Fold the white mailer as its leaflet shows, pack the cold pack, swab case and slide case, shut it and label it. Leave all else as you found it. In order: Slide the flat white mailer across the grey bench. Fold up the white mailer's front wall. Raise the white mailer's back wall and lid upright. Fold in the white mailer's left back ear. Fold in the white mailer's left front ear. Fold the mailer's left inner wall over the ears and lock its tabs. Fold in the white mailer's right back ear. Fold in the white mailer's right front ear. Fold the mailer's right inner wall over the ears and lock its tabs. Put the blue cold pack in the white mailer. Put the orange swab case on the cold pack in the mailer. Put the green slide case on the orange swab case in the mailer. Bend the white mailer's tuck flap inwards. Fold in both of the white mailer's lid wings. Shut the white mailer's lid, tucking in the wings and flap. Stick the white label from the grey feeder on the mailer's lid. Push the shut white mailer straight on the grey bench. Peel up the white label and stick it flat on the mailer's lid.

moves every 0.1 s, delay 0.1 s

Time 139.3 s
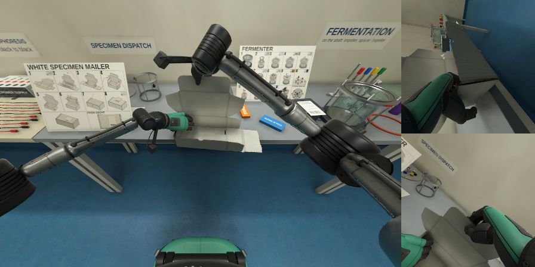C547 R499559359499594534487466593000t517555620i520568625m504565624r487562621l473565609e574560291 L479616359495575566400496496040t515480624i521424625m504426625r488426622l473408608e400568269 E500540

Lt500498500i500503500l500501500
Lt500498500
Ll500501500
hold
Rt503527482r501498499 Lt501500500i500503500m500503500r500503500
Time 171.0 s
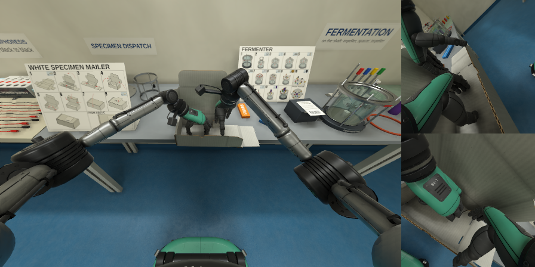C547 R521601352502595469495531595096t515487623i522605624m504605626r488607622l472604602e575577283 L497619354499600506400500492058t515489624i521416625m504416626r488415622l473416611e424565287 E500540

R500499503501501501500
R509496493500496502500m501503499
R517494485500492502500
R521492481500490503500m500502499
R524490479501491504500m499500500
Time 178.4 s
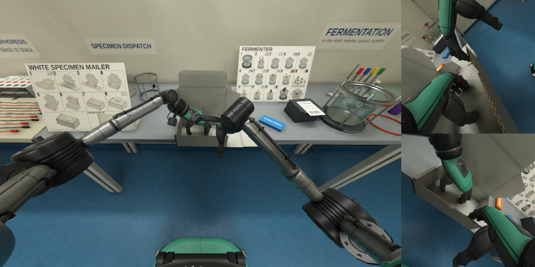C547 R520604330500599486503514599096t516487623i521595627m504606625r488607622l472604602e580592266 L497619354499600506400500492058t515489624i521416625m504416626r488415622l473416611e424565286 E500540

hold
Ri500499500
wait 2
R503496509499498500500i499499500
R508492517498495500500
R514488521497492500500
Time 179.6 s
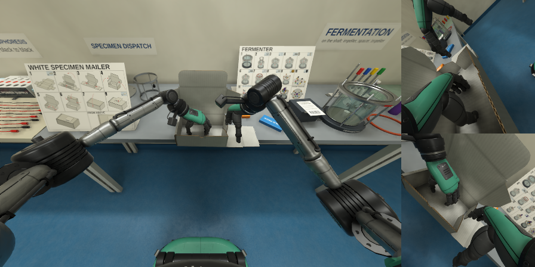C547 R533595340503599486482514597096t516487623i521602625m504606625r488607622l472604602e587586269 L497619354499600506400500492058t515489624i521416625m504416626r488415622l473416611e424565286 E500540

R527515478518500504500
R526516477519501504500i500501500
R526516477518500504500
R526516478518500503500
R525517479518501503500e524478430
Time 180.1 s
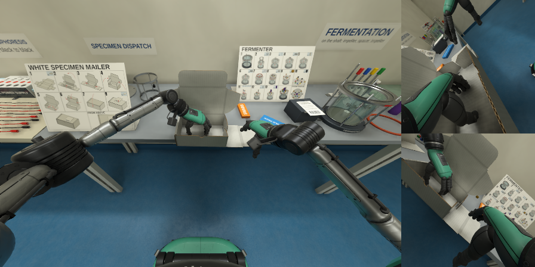C547 R550602329495597522479477595096t515487623i521606624m504606625r488607622l472604602e608588237 L497619354499600506400500492058t515489624i521416625m504416626r488415622l473416611e424565287 E500540

R524518479517500504500e512480432
R520523483517500504500e491494435
R516531487518501504500
R512539491518501503500
R509545494518501503500
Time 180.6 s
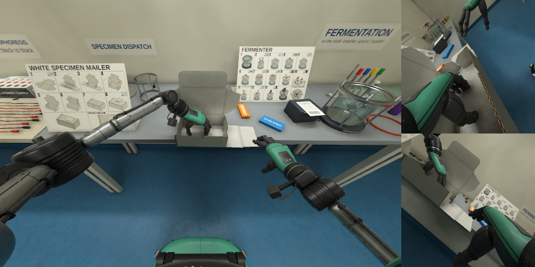C547 R560614321488583554482445581096t515487623i521606624m504606625r488607622l472604602e609583202 L497619354499600506400500492058t515489624i521416625m504416626r488415622l473416611e424565287 E500540

R506546496518501504500
R504545497518501504500
R503538502515501503500
R502529509512501503500
R501517517508502502500
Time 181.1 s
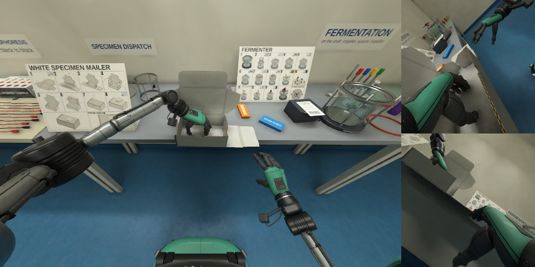C547 R564635320485562577488421560096t515487623i521606624m504606625r488607622l472604602e582596190 L497619354499600506400500492058t514489624i521416625m504416626r488415622l473416611e424565287 E500540

R500507524504502501500
R499501527
R500500526501501500500
R501492519
R500483510499500500500
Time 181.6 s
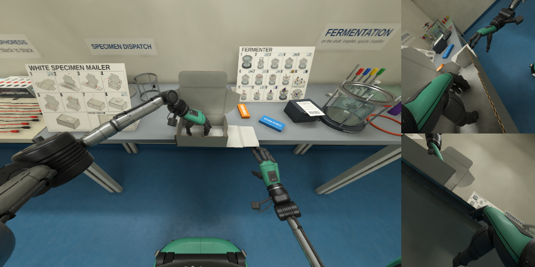C547 R564637332486556582491417555096t515487623i521606624m504606625r488607622l472604602e576603201 L497619354499600506400500492058t515489624i521416625m504416626r488415622l473416611e424565287 E500540

R500479504498499500500
R501478501498498500500
R500476502498496500500m500501500
R497474503498495500500
R495474503496494501500
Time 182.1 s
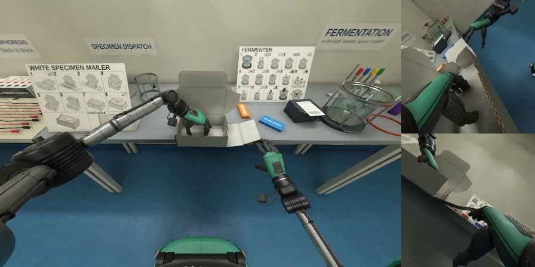C547 R563625334483558580488419557096t515487623i521606624m504606625r488607622l472604602e584600201 L497619354499600506400500492058t515489624i521416625m504416626r488415622l473416611e424565287 E500540

R493473503495494501500
R490474504495494501500m501501500
R487475505495495501500
R484477506494497501500
R482478506494498501500
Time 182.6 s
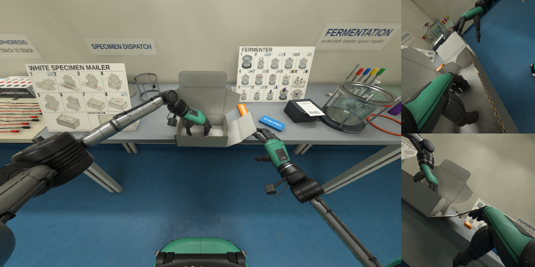C547 R558611335474565572484424563096t515487623i521605624m504607625r488607622l472604602e600592206 L497619354499600506400500492058t515489624i521416625m504416626r488415622l473416611e424565287 E500540

R479480505495500502500
R477483504496502503500
R476485504497503503500i501502499
R475487504497503502500
R476492502497506503500
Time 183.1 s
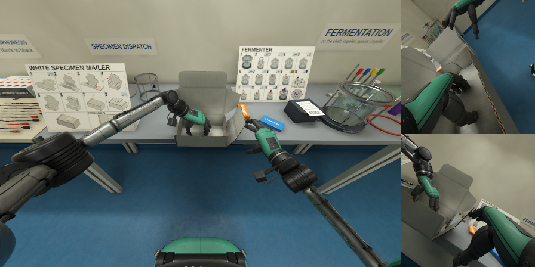C547 R546601336473569567489429569096t515487623i520604625m505607625r488607622l472604602e601593212 L497619354499600506400500492058t515489624i521416625m504416626r488415622l473416611e424565287 E500540

R478496501498510504500e457525497
R476496501498514505500i501505498
R473496502497516506500i502506498e431523494
R473495502497515505500i502507498e438514498
R477496503497513504500e453508502
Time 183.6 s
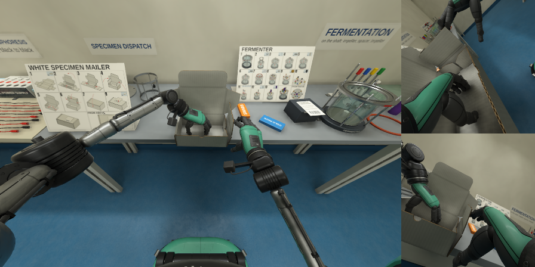C547 R533598336482570569512432572096t515487623i521605624m505607625r488607622l472604602e575606210 L497619354499600506400500492058t515489624i521416625m504416626r488415622l473416611e424565287 E500540

R484497508497509503500e476505512
R490498514497504502500e498504522
R495500516497501501500e510503526
R497501516497500501500i500499500e514502526
R497500516498500501500i500498501e512500524
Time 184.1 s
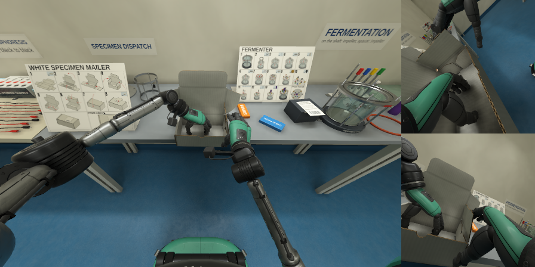C547 R527596341486573567523437574096t515487623i522610623m505607625r488607622l472604602e564608218 L497619354499600506400500492058t514489624i521416625m504416626r488415622l473416611e424565287 E500540

R497500514498500501500i500497501e508499520
R498500509i500497501e504499512
hold
Ri500498501
hold
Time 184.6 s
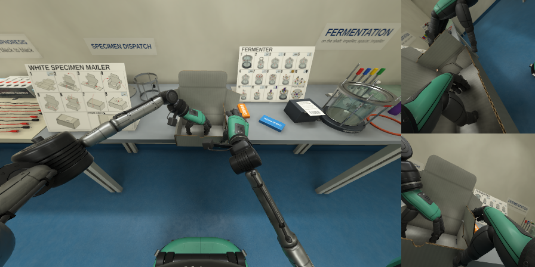C547 R526596345486574566524438575096t515487623i521607624m505607625r488607622l472604602e567608227 L497619354499600506400500492058t515489624i521416625m504416626r488415622l473416611e424565287 E500540

hold
hold
Ri501498500
hold
hold
hold
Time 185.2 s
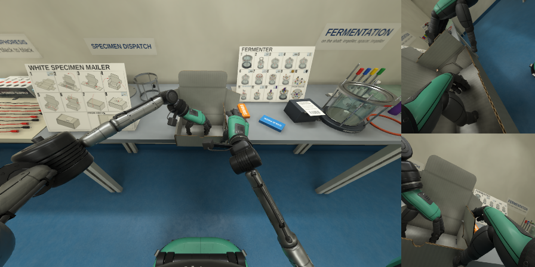C547 R526596345486574566524438575096t515487623i521606623m505607625r488607622l472604602e567608226 L497619354499600506400500492058t515489624i521416625m504416626r488415622l473416611e424565287 E500540

Ri501497501
R499501502i500495502
Ri500493502
hold
Ri501494502
Ri501494501
Ri500493502
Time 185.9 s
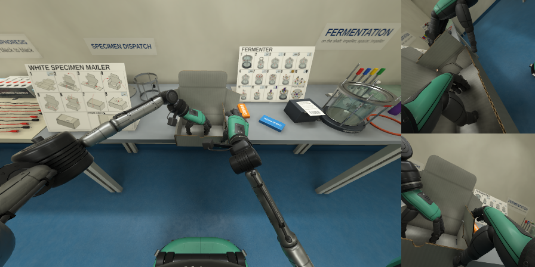C547 R526596345486574566524438575096t515487623i521602625m505607625r488607622l472604602e567608227 L497619354499600506400500492058t515489624i521416625m504416626r488415622l473416611e424565287 E500540

hold
Ri500495501
hold
Ri501496501
hold
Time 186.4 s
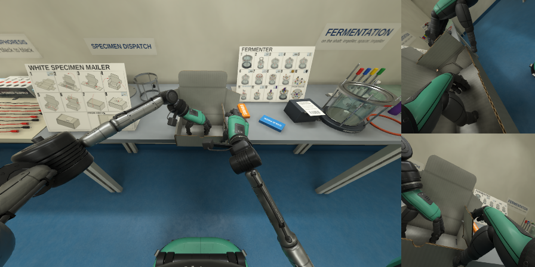C547 R526596345486574566524438575096t516487623i520597626m505607625r488607622l472604602e567608227 L497619354499600506400500492058t515489624i521416625m504416626r488415622l473416611e424565287 E500540

Ri501496501
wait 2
Ri501497500
hold
Ri500497501
Ri500498501
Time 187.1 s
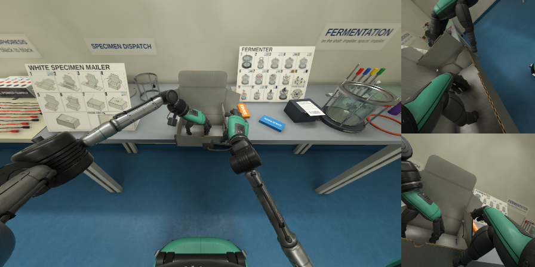C547 R526596345486574566524438575096t516487623i521597626m505607625r488607622l472604602e567608226 L497619354499600506400500492058t515489624i521416625m504416626r488415622l473416611e424565287 E500540

Ri500497501
hold
Ri501498500
R500502502499500499500
R500502504498498498500i501499500
R499502505498496497500
R497503506496495493500
R493503506493494490500
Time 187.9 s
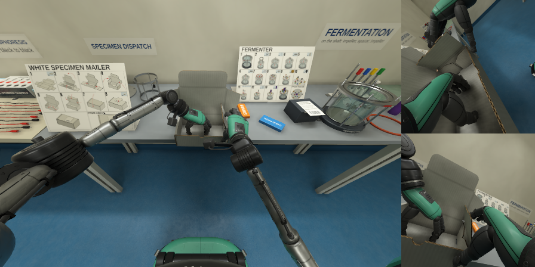C547 R526596346486575564521439576096t516487623i521596626m505607625r488607622l472604602e569608228 L497619354499600506400500492058t514489624i521416625m504416626r488415622l473416611e424565287 E500540

R491503506491493488500
R490503506491492487500
R491505507489492487500
R491507507488493488500
R492508507487494488500
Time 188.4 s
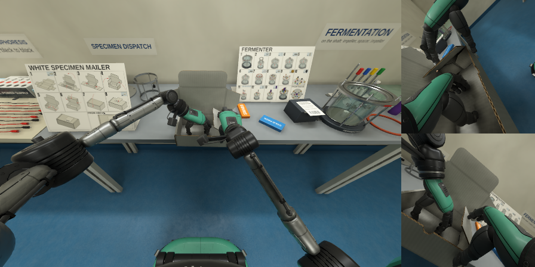C547 R523598347497586551498449586096t516487623i521596626m505607625r488607622l472604602e572606241 L497619354499600506400500492058t514489624i521416625m504416626r488415622l473416611e424565287 E500540

R492509507487496487500
R494510506488498486500
R496511505490499485500i500499500e494492524
R498510504492500484500e498490523
R500511502494500486500e500492517
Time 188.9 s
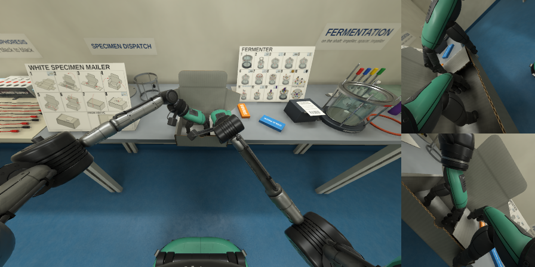C547 R520603349520593531482472594096t516487623i520595626m505607625r488607622l472604602e569602255 L497619354499600506400500492057t514488624i521416625m504417626r488415622l473416611e424565287 E500540

R503509497497494495500
R507507491500488504500i502498501
R508506488502486509500
R508505488502487509500i502492502
R507504491501489508500i501492502
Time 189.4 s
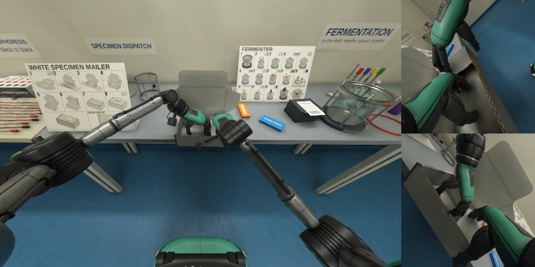C547 R522605345516593534467472590096t516487623i521601625m505607625r488607622l472604602e577601253 L497619354499600506400500492057t514488624i521415625m504417626r488415622l473416611e424565287 E500540

R505504494501492506500i501492502
R503503497500496503500
hold
Ri500493501
Ri499493501
hold
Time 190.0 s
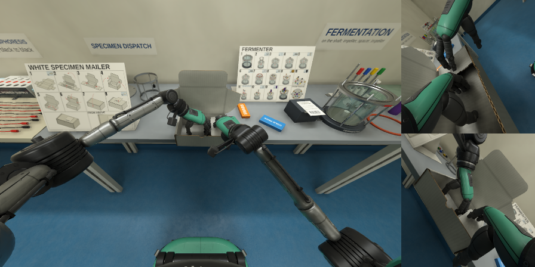C547 R524605342506593537459468586096t516487623i522599626m505607625r488607622l472604602e585600247 L497619354499600506400500492057t514488624i521415625m504417626r488415622l473416611e424565287 E500540

hold
hold
R504504499501493501500t499509502i499492502m499497500r500497500l500498501
R506505496502486501500t499511502i500495500m499494500r500495500l500497502
R507504496501484501500i500497499
R507503498500484502500t500505500m500495500r500496500
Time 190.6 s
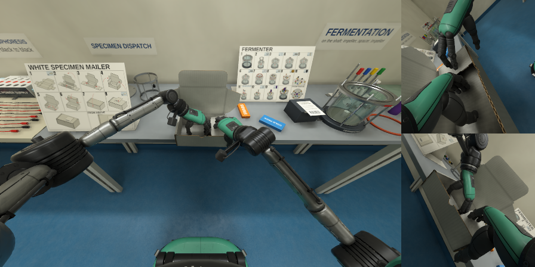C547 R525606341500592539449466579090t515496624i520599626m504603625r488603622l472602603e590598245 L497619354499600506400500492057t514488624i521415625m504417626r488415622l473416611e424565287 E500540

R506502504500483502500t500504500i501494500m500495500r500495500l500497502
R505502509501483501500t500504500i501492501m500494500l500496502
R505502511500483501500t500505500i500492501m500494500r500495500
R505502511500484502500t500505500i500492501m500494501r500495500l500498501
R504502512500484502500t500505500i500498501m500500501r500495500l500498501
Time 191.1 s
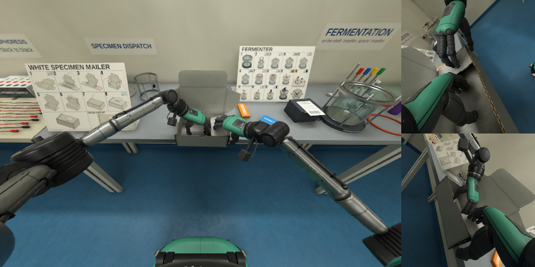C547 R526606343488591539429464561078t515502625i521595625m504596625r488597622l472598606e603589248 L497619354499600506400500492057t514488624i521415625m504417626r488415622l473416611e424565287 E500540

R504502513500484501500t500504500i500499500r500495500l500498501
R503503514502485500500t500504500r500495500l500497501
R502503515504485500500t500504500i500499500r500495500l500496502
R501503514504485500500r500495500l500498501
R502503514505486500500t500503500i500499501r500495500l500495502
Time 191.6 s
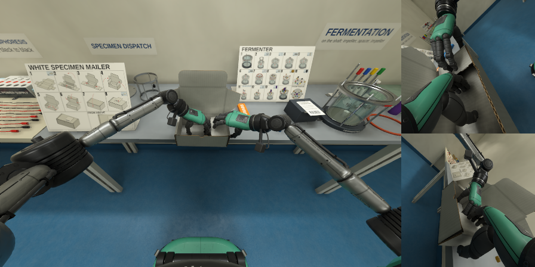C547 R527606349475590537415462536071t515509624i521594625m504596626r488589622l472594607e605583255 L497619354499600506400500492057t514488624i521415625m504417626r488415622l473416611e424565287 E500540

R501503514506487500500t500503500r500495500l500493502
R500503514505486500500t500503500r500495500l500496501
R499503512505486499500t500503500i499500500r500495500l500496500
R499504511505489497500t500503500r500495500l500496500
R500505508505494495500r500495500l500496500
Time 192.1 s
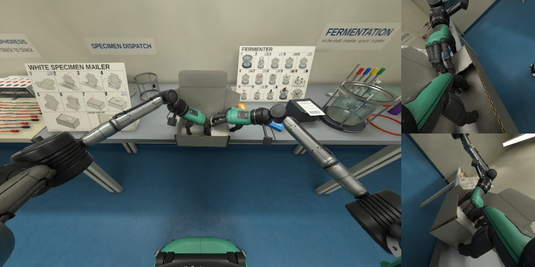C547 R527607355465586538408460505067t515514625i521596625m504596626r488580622l472586609e599583263 L497619354499600506400500492057t514488624i521415625m504417626r488415622l473416611e424565287 E500540

R500506505505499494500t500503500i500499500r500495500l500496500
R500506504505502493500r499500500l500496500
R500507504505503493500t500502500l500496500
R501507505505503493500t500502500r500501500l500496500
R501506504505503493500t500502500l500496500
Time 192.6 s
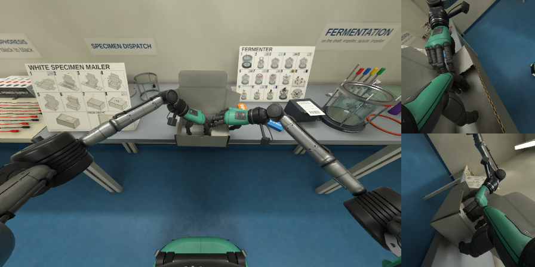C547 R527608357472585545405468500065t515517625i521596625m504596626r487578622l472580609e598583264 L497619354499600506400500492057t514488624i521415625m504417626r488415622l473416611e424565287 E500540

R501505504505503493500t500502500l500496500
R501505504505502493500t500503500l500496500
R501505504505501493500l500496500
R502504504506501493500t500502500l500496500
R502504504506501493500t500503500l500495500
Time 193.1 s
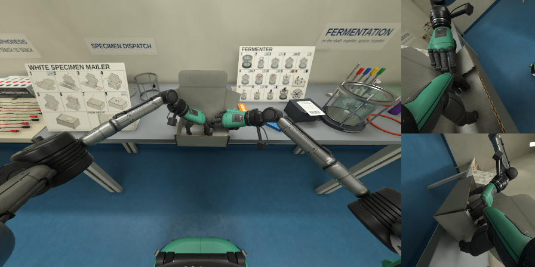C547 R528610359485582555402481501061t515520625i521597625m504596626r488579622l472572609e600582263 L497619354499600506400500492058t514488624i521416625m504416626r488415622l473416611e424565287 E500540

R502503504505501493500l500495500
R502503504505501493500l500495500e504495501
R502503504506501493500t500503500l500494500
R502503504506501492500l500494500
R502503503505500492500t500503500l500494500
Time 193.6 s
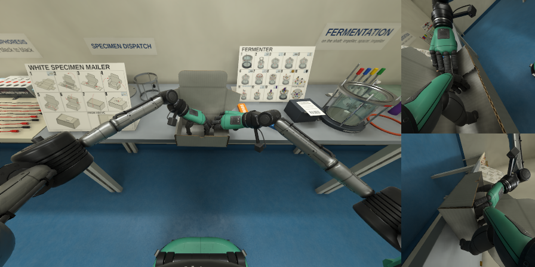C547 R529611360495577563400493501059t515523625i521598625m504596626r488579622l472565609e602580263 L497619354499600506400500492058t514488624i521416625m504416626r488415622l473416611e424565287 E500540

R501502503502500494500t500503500l500494500
R501503502t500503500l500494500
R501503502500500498500t500503500l500499500
R502504502500500498500t500503500
R502504502499501498500t500503500
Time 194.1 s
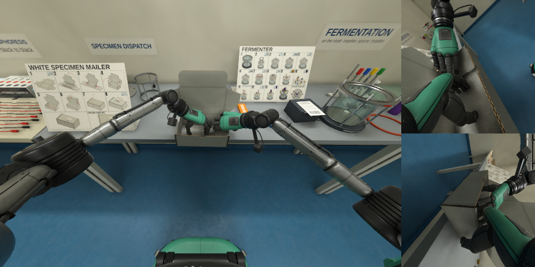C547 R530611361502574567400502501053t515528625i521598625m504596626r488579622l472559610e602580263 L497619354499600506400500492058t514488624i521416625m504416626r488415622l473416611e424565287 E500540

R501504502499501498500t500503500l501500499
R501505502499500498500
R501505502499500498500t500502500
Rt500502500
R501504502t499503500l501500500
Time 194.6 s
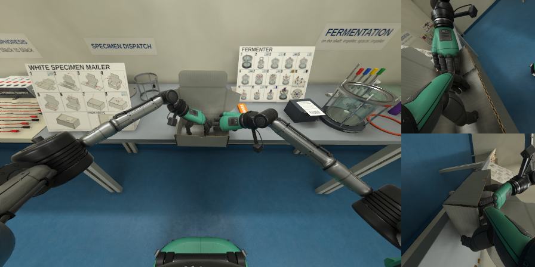C547 R530612361505574567400505502049t516532625i521597625m503596626r488579622l471560609e601580264 L497619354499600506400500492057t514488624i521416625m504416626r488415622l473416611e424565287 E500540

R502504502t499503500
Rt500503500
Rt500503500
R502504502t500503500
Rt500503500
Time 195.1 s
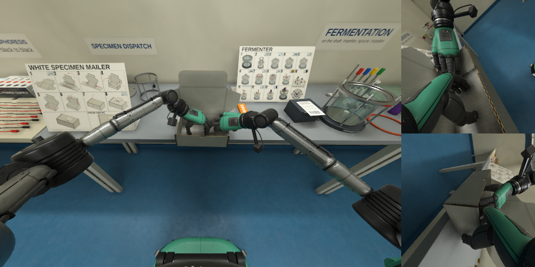C547 R531612361505574567400505501045t515537625i521597625m503596626r488579622l471561609e601580264 L497619354499600506400500492058t514488624i521416625m504416626r488415622l473416611e424565287 E500540

R502504502t500503500
Rt500503500
R502504502t500504500
Rt500502499i500497500r500512500l501509502
R502504502t502516494i500489502m501496500l502531499
Rt504529485i500480501m501491499l502527498
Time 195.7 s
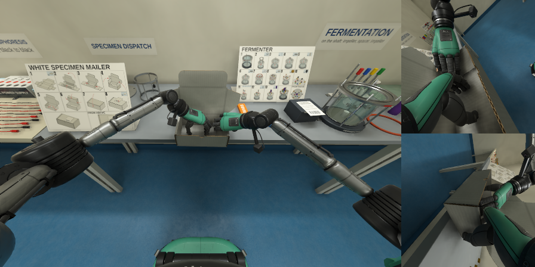C547 R531612361505574567400505502040t515542624i520596625m504596626r488586622l471568611e602580264 L497619354499600506400500492058t514489624i521416625m504416626r488415622l473416611e424565287 E500540

Rt504531483i500478501m500490500r500501500l502518497
Rt505530481i500482499m500493499r500495500
Rt505528482i500483499m500496500
Rt505532482i500479497m500494499r500495500l500495502
Rt505531483r500495499l500494502
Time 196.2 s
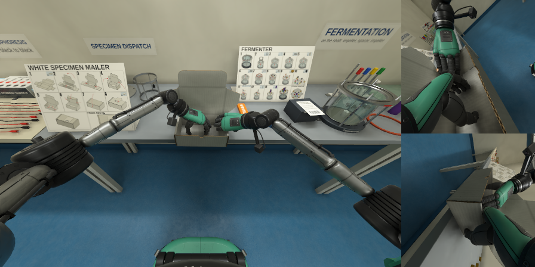C547 R532613361505574567400505502021t515551621i521587626m504585625r488586622l473592608e601580263 L497619354499600506400500492058t515490624i521417625m504416626r488415622l473416611e423565286 E500540

Rt505532482i500479497r500497500l500496501
Ri499481498r500503500
hold
Rl500499500
Rr500497500
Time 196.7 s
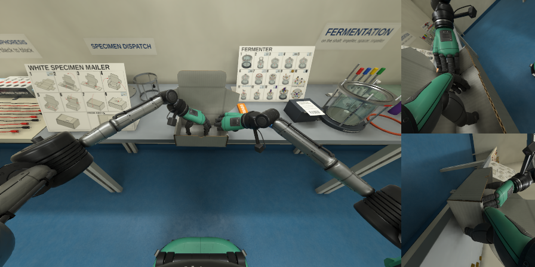C547 R533613361506574567400506503012t516554622i521581625m504581624r488586622l473587610e602580263 L497619354499600506400500492059t515491624i521418625m504416626r488415622l473416611e423565287 E500540

Rr500494500
Rt504528483r500497500
Rr500503500l500501500
Rt505530482i500482497m500495499r500496500l500499500
Ri500480496m500493498r500494499l500499500
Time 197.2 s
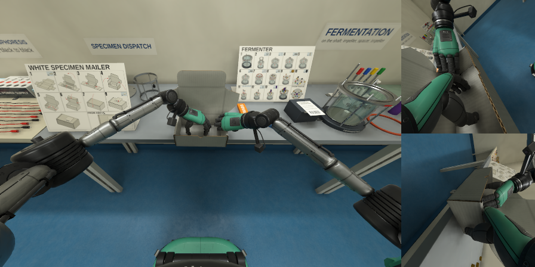C547 R533613361506575566400506503011t515555622i520581625m504581624r488584622l472586610e602580264 L497619354499600506400500492059t515491624i521419625m504416626r488415622l473416611e423565286 E500540

Rm500493499
Rm500496500r500497500
Ri500488497m500499500r500501501l500499500
Rt504527484i500489498r500503501
R494504500t503522488i500492499m500501500
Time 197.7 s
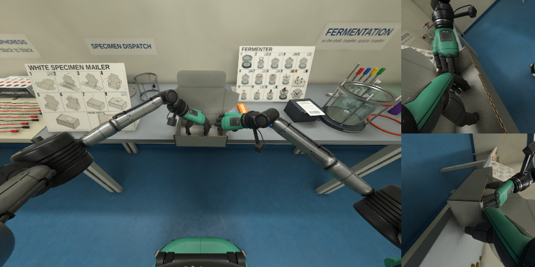C547 R533613361506574566400506503005t515556622i521575625m504576624r488578622l473584610e601580264 L497619354499600506400500492059t515492624i521419625m504416626r488415622l473416611e423565286 E500540

R494506500t503519490i499493499m500502500
R495508500t503517491i499495499r500498499
R495509500t503515492
R495510500t503514493i500496499m500501501r500499500
R495510500t504516493m500501501r500501500
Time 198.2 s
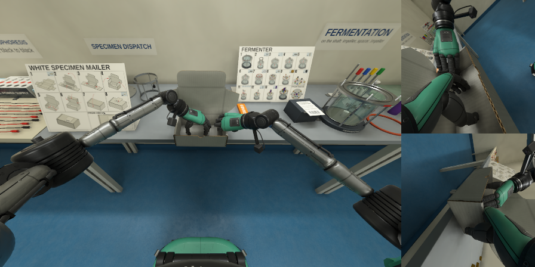C547 R532613362506574567400505503007t514554622i520574625m504578624r488578621l473584610e601580264 L497619354499600506400500492059t514492624i521419625m504416626r488415622l473416611e423565287 E500540

R495511500t504518492
Rt504518491i500497500m500501500r500501500
R496511500r500499500
hold
Rt504517492
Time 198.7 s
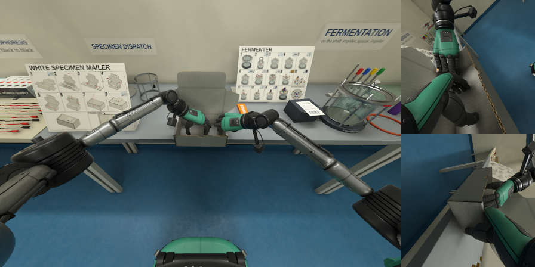C547 R532613361505575566400505503008t514554622i520574625m504579624r488578621l473584610e601580264 L497619354499600506400500492059t514492624i520419625m504416626r488415622l473416611e423565287 E500540

Rr500501500
Rl500501500
hold
Rt504516492 L499511501
R497506501i500498500r500499500 L499502500
R499500501500500500500t504515493m500501500l500501500 L498491500
R500498501t504513494i500496499m500499500r500498500 L499476501t500499500
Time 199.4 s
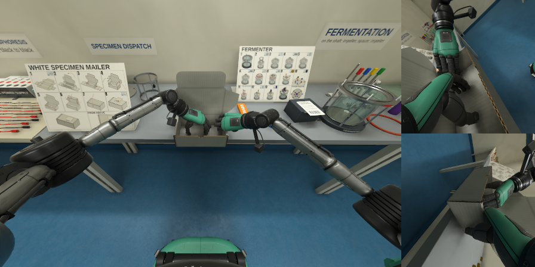C547 R532613361505576565400505503007t514556621i520576625m504579624r488578621l472585610e601580263 L497619353499600505400500492059t515490624i521417625m504416626r488415622l473416611e423565286 E500540

Rt503510495i500492499r500497500 L500463501t500501500i500499500
Rt502505498i500494499m500501500r500498500l500501500 L500459498
Rt501503499i500496500r500498500 L498459498500499500500
Rt501504498 L491465497499494500500e486484499
Rt501505498r500499500 L483471494498487500500
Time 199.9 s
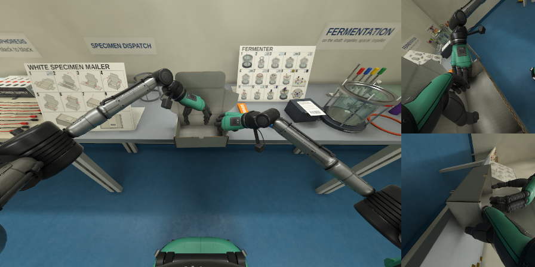C547 R533613361505575566400505503008t514555622i521577625m504580624r488578621l472587610e602580263 L496599353500600506400501491060t515491624i521416625m504416626r488415622l473416611e420559287 E500540

L478478492498483500500
Rl500501500 L477483491498482499500
R501500504 L477485491498482499500
R504500510 L476485491498482500500
R506500515l501501500 L477485492498481500500
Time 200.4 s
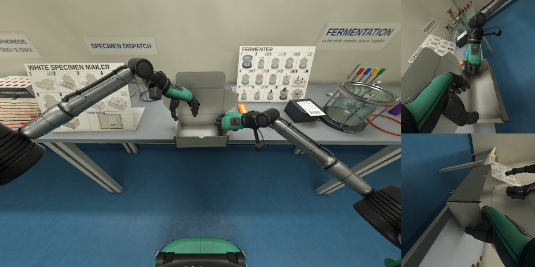C547 R533613361505575566400505503008t514555622i521577625m504581624r488578621l472588610e602580263 L486589349500600503407501463060t515491624i521416625m504415626r488415622l473416611e406554281 E500540

R508500519t501506497 L478486493498481500500
R508499521t501508496i500495499m500499500l500501500 L481488496499482501500
R508499521500499500500t501510496i500494499r500498500 L484489500500482502500
R509500520t501507497i500495499 L488491504501482503500
R509500520t502509496i500494499m500499500 L491493507502482503500
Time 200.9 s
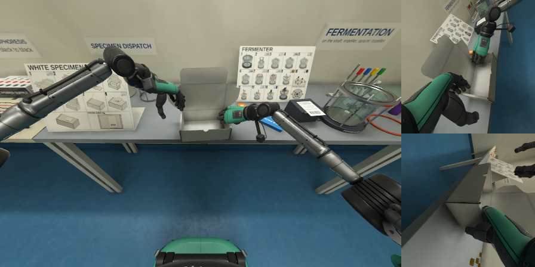C547 R537613373505575566400505502007t514556622i521576625m504580624r488578622l472589609e598578269 L474581346498600501428499430060t515491624i521416625m504415626r488415622l473416611e397550274 E500540

R507500517t502510495 L493494508502482504500
R504499513 L493494509502482505500
R503500507t501509496 L493494509502482504500
Ri499493499 L493494509503482504500e506492507
Rt501507496i499494499 L493494509503482505500
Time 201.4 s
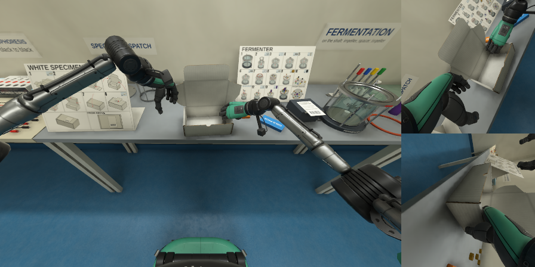C547 R540613380505575566400505502007t514556622i521576625m504579624r488578622l472589609e593576273 L469578351489599503456498410060t515491624i521416625m504415626r488415622l473416611e398548276 E500540

Rt500503499i500497500m500502501 L493494509502482505500
L494494509502482504500
Rt501504498m500501500r500499500 L493493509503482504500
Rt501505498 L493494509502482504500
L493494509502482505500
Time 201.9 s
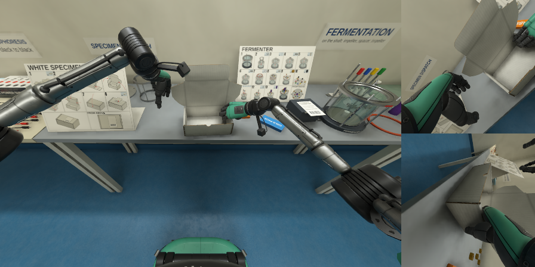C547 R540613380505575566400505502009t514555622i521576625m504581625r488578622l472589609e594577273 L465574356480598503489500401060t515491624i521416625m504415626r488415622l473416611e403545281 E500540

L493494509502483505500
L493495509502483504500
L493494510503482504500
Rt500504498 L494494509503482505500
L494494509502482505500
